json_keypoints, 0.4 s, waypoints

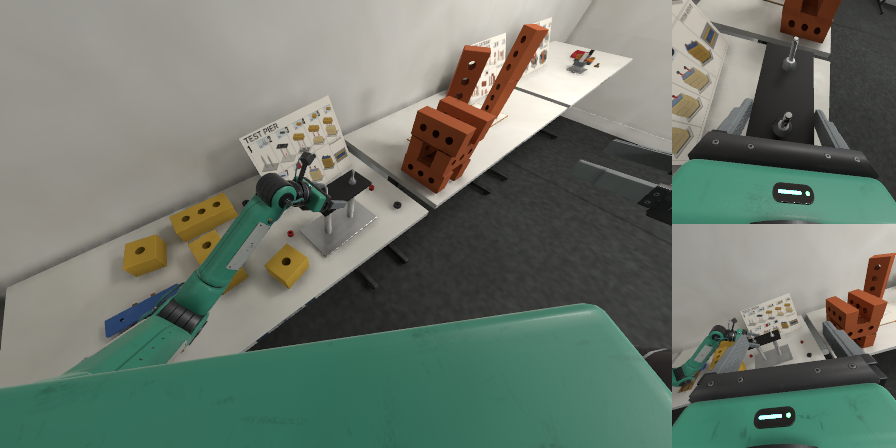R 343 -429 480, 90 42 -15, 41 -91 -8, 110. L 604 -59 187, 45 -66 -60, -82 -57 0, 90. Base. Camera 126 -12 684, 59 -8 -80, -13 -99 0
{"right": {"points": [235.0, -478.5, 498.2, 316.1, -369.5, 485.0, 369.1, -487.8, 474.5]}, "left": {"points": [549.4, 20.0, 258.9, 558.7, -90.1, 186.8, 648.9, -27.5, 186.5]}, "base": [0.0, 0.0, 0.000]}

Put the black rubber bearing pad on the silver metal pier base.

{"right": {"points": [235.0, -478.5, 498.1, 316.1, -369.5, 484.9, 369.1, -487.8, 474.6]}, "left": {"points": [549.0, 20.5, 159.5, 560.9, -88.0, 87.6, 646.3, -28.9, 87.4]}}
